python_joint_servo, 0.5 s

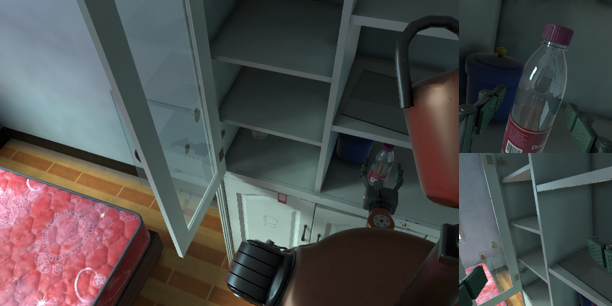R joints 41 49 17 141 -92 69 13, 362 -86 1579, 53 85 -7, 85 -52 11, 138. L joints 22 11 -53 83 -59 -60 -90, 662 39 1095, 99 10 -14, 10 -100 0, 89. Torso joints 634. Camera -264 126 2228, 56 29 -78, 37 -92 -8
right.servo_j([0.709, 0.857, 0.305, 2.461, -1.604, 1.196, 0.228])
right.gripper.move(0.138)
left.servo_j([0.380, 0.194, -0.921, 1.440, -1.033, -1.050, -1.571])
left.gripper.move(0.089)
torso.move(0.634)

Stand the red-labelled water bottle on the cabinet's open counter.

left.servo_j([0.240, 0.206, -0.987, 1.658, -1.097, -1.160, -1.666])
left.gripper.move(0.110)
